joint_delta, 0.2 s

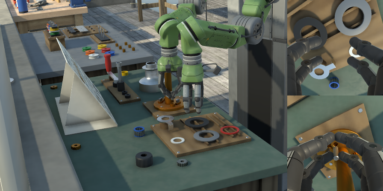R joints -30 3 60 27 144 110 -142, 498 43 81, -1 0 -100, 72 -69 0, 0, tips 18 -7 146, 18 6 146, -18 12 147, -18 -10 147. L joints 6 31 -2 78 128 137 -19, 582 252 110, 0 0 -100, 77 64 0, 42, tips 18 29 147, 18 -29 147, -18 -29 147, -18 29 147. Torso joints 813. Base. Camera 1571 1319 686, -56 -76 -34, -79 61 -7

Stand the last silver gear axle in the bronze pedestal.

R500500491503507488505500t500502499i500497499m500492497r500508497 L500500500500500500500501t500500500i500500500m500500500r500500500 B500500500
